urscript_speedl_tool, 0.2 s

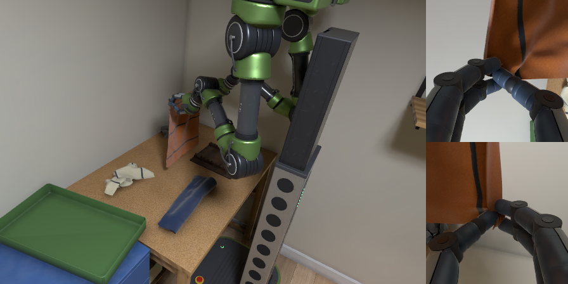R 7 538 1359, -87 35 35, -33 -94 13, 0, tips 0 -7 146, 12 6 148, -12 7 147. L -111 538 1157, -70 35 62, 27 94 -23, 0, tips 0 4 145, 12 -5 148, -12 0 144. Base. Camera 939, 7 52 85, 99 -13 0

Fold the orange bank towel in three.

speedl(in_tool([-0.002, -0.071, 0.047, 0.15, 0.00, 0.00]), a=5) # right
rq_move(255) # right
set_thumb([0.000, 0.000, 0.000]) # right
set_index([0.000, 0.000, 0.000]) # right
set_middle([0.000, 0.000, 0.000]) # right
speedl(in_tool([-0.004, 0.068, 0.050, -0.14, 0.00, 0.01]), a=5) # left
rq_move(255) # left
set_thumb([0.000, 0.000, 0.000]) # left
set_index([0.000, 0.000, 0.000]) # left
set_middle([0.000, 0.000, 0.000]) # left
set_base([0.000, 0.000, 0.00])
